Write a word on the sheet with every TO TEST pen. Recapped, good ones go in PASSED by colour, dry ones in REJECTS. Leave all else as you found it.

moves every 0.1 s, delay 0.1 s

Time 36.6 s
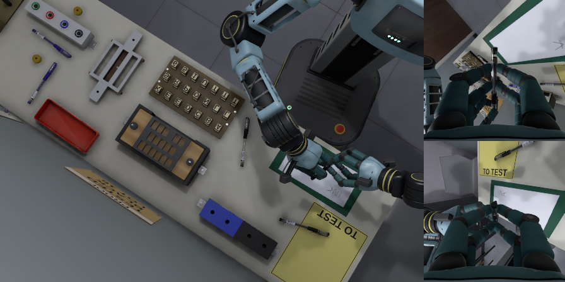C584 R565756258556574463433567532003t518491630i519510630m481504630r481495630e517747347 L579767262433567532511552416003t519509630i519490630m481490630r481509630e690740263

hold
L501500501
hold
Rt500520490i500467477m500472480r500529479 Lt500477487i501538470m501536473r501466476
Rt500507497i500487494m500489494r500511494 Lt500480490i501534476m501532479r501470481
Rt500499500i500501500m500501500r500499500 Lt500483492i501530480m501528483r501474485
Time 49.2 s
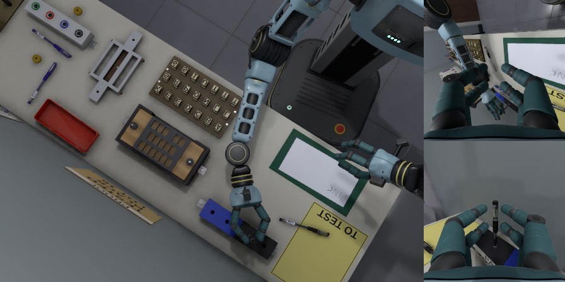C584 R522766215517500401401499483021t519481631i519518631m481518631r481482631e536758342 L582754266435568533548571449022t519519631i519481631m481482631r481519631e690737261

R498498534500498506500e488502533 L527516454475521491500m500499500
R507497534501494517500 L532520444471527489500
R516495533501490530500 L535522439469530487500
R525493532501485541500 L536522438471533486500
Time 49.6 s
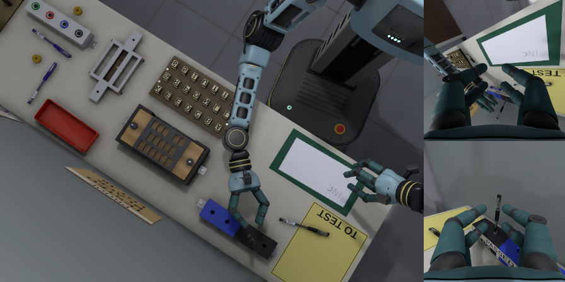C584 R522766226519504402403489480024t519480631i519520631m481520631r481480631e532759353 L591760250449582527537549421023t519520631i519481631m481481631r481519631e691732258

R530492532500481547500 L537523437472535485500
R533492533499478550500 L537523437475536483500
R534493533497475550500e467474518 L537523437476537482500
R534493533496473550500e470474514 L536523438479537481500
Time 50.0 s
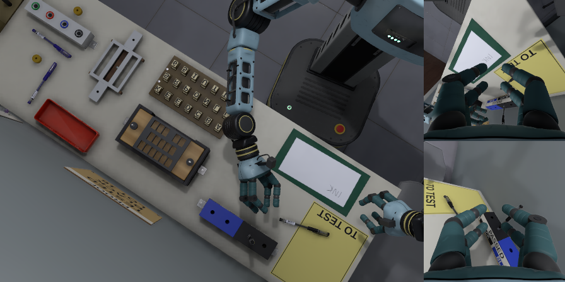C584 R532764236533519407427443462024t519480631i519520631m481520631r481480631e522753363 L603768229472595516506518402023t519520631i519481631m481480631r481519631e687727253

R533493532494470548500 L534521441482536481500
R533492532492468547500 L529518451486530483500
R533492532490466545500 L522513464490523487500
R534492532488464543500 L514507479494514492500
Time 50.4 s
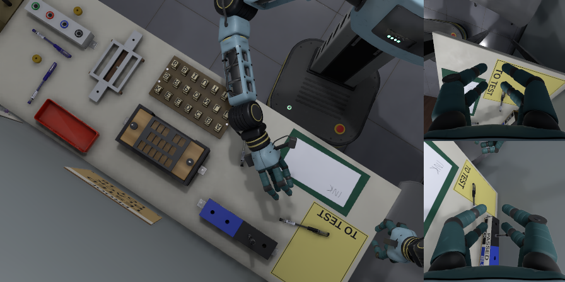C584 R544762247547536419482414452024t519480631i519520631m481520631r481480631e513745368 L613776210494600504470502405023t519520631i519481631m481480631r481519631e681722250

R534493532487462541500
R534493532486460538500 L503501497498502498500
R533493532485458536500
R533492532484456533500
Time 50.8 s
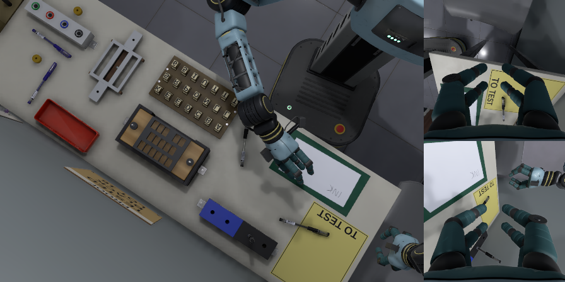C584 R557760259559552438547416474024t519480631i519520631m481520631r481480631e507738367 L616777206500600500461500408023t519520631i519481631m481480631r481519631e679721249

R533492531483455531500
R533492531482455527500
R531493529482456524500
R526494524485463518500
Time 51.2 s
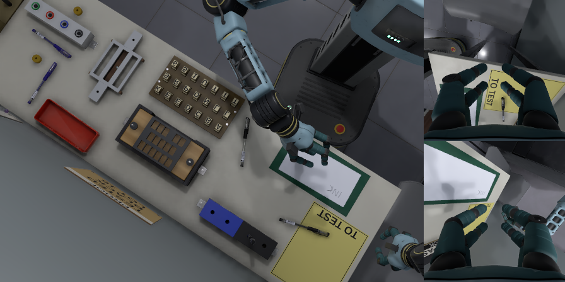C584 R566758268565562456573433514024t519480631i519520631m481520631r481480631e506736364 L616777206500600500462500408023t519520631i519481631m481480631r481519631e679721249

R519495518489472513500
R511497511494483507500
R506498505497491503500
hold
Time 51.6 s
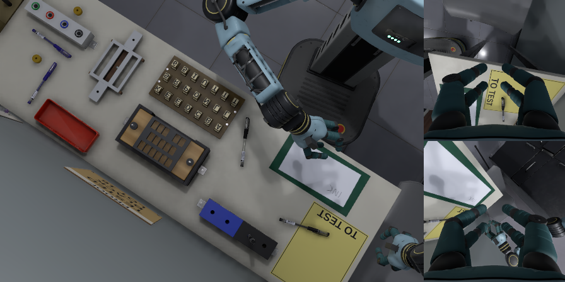C584 R572757273567567469573447544024t519480631i519520631m481520631r481480631e506736359 L616777206500600500462500408023t519520631i519481631m481480631r481519631e679721249

R501500501
hold
hold
hold
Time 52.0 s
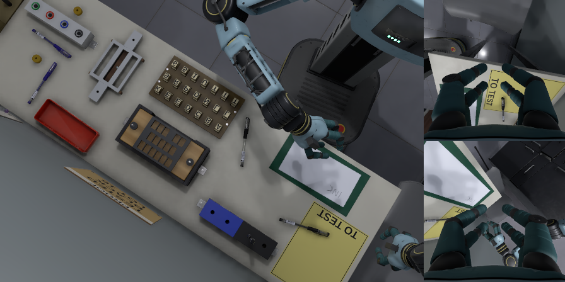C584 R573757273568567470572448545024t519480631i519520631m481520631r481480631e506736359 L616777206500600500462500408023t519520631i519481631m481480631r481519631e679721249

hold
hold
B501495501
B504484503
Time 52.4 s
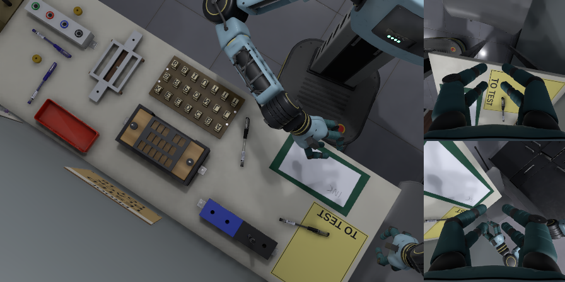C584 R572757273568567470572448545024t519480631i519520631m481520631r481480631e505736359 L616777206500600500462500408023t519520631i519481631m481480631r481519631e678721250

B507471507
B510459509
B512449511
B514443512
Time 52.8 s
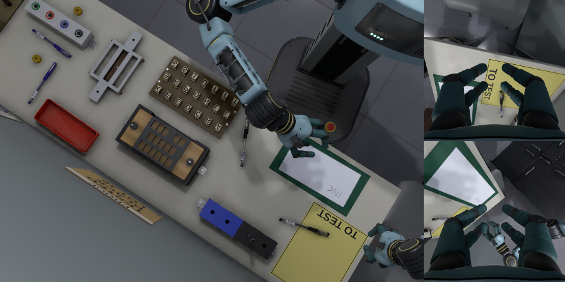C584 R560757275568567471571448547024t519480631i519520631m481520631r481480631e494736359 L605777208500600500464500407023t519520631i519481631m481480631r481519631e669721252

L500499501 B514441513
B514441513
B514444512
B512451511
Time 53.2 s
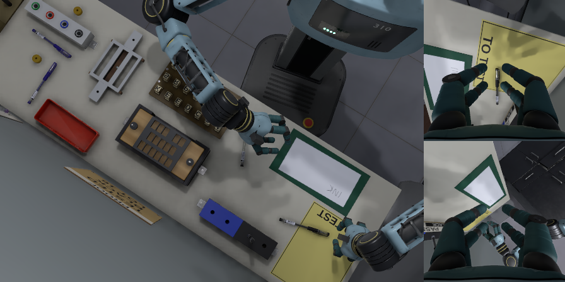C584 R537757277570567474569447550024t519480631i519520631m481520631r481480631e469736359 L584777212500600500467500405023t519520631i519481631m481480631r481519631e647721259

B510460509
B507471506
B504484503
hold
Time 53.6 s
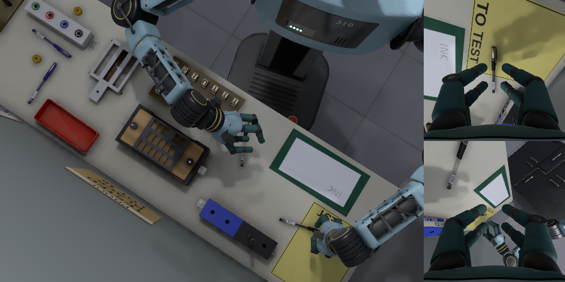C584 R522757278570567476568447551024t519480631i519520631m481520631r481480631e450736358 L571777214501600500470500405023t519520631i519481631m481480631r481519631e632721263

hold
hold
hold
hold
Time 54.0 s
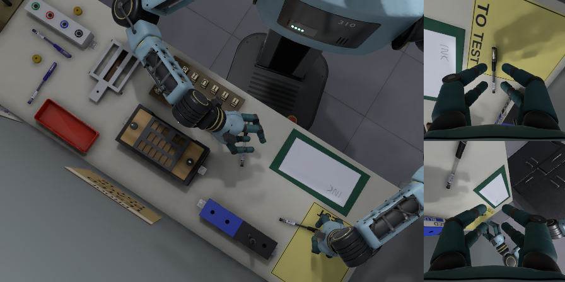C584 R523757278570567476568448551024t519480631i519520631m481520631r481480631e449736358 L572777214500600500470500405023t519520631i519481631m481480631r481519631e631721263

hold
hold
hold
L502509501
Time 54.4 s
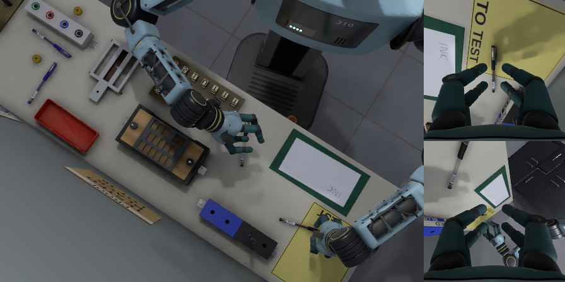C584 R522757278570567476568447551024t519480631i519520631m481520631r481480631e449736358 L571777214500600500470500405023t519520631i519481631m481480631r481519631e630721263

L501518501
L501526501
L501527501
L501520501
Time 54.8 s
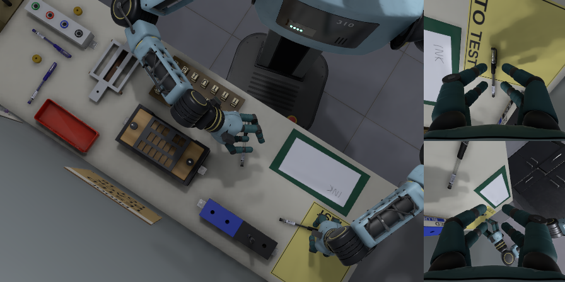C584 R522757278570567476568447551024t519480631i519520631m481520631r481480631e449736358 L571784214500600500470500405023t519520631i519481631m481480631r481519631e630724264

hold
hold
hold
hold
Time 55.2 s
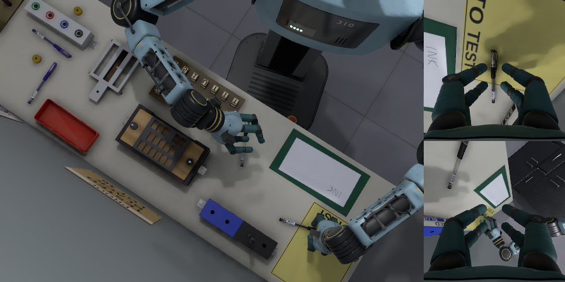C584 R523757278570567476568447551024t519480631i519520631m481520631r481480631e449736358 L571787214500600500470500405023t519520631i519481631m481480631r481519631e629724264

L500500501
hold
hold
hold
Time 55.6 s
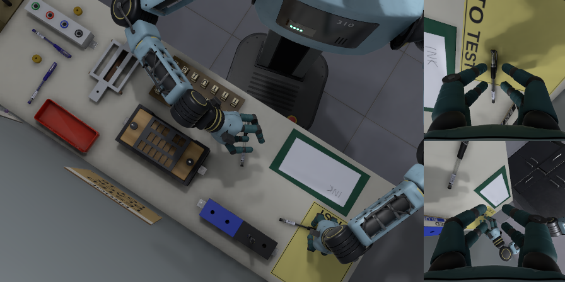C584 R523757278570567476568447551024t519480631i519520631m481520631r481480631e449736358 L571787214500600500470500405023t519520631i519481631m481480631r481519631e629725264

hold
hold
hold
hold
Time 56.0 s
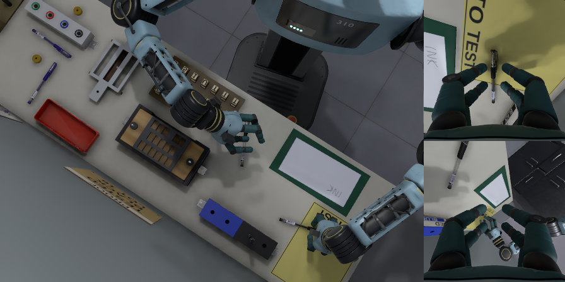C584 R523757278570567476568447551024t519480631i519520631m481520631r481480631e449736358 L571787214500600500470500405023t519520631i519481631m481480631r481519631e629725264

hold
L503504501
L505510501
L505514501
L504515501
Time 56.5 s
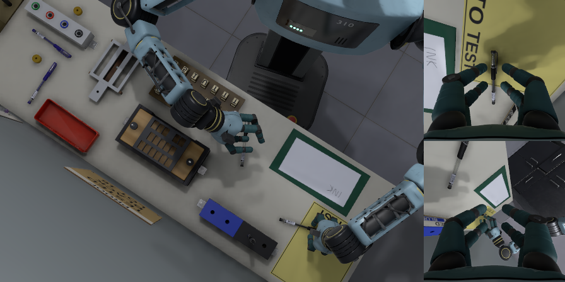C584 R522757278570567476568447551024t519480631i519520631m481520631r481480631e449736358 L572788214500600500470500405023t519520631i519481631m481480631r481519631e629725265

L502514501
L501513501
L500509501
hold
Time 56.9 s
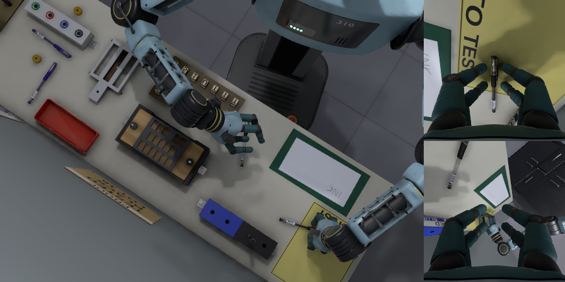C584 R523757278570567476568447551024t519480631i519520631m481520631r481480631e449736358 L573793214500600500470500405023t519520631i519481631m481480631r481519631e629727265

hold
Lt500495500i500504500m500505500r500495500
hold
Lt500495500
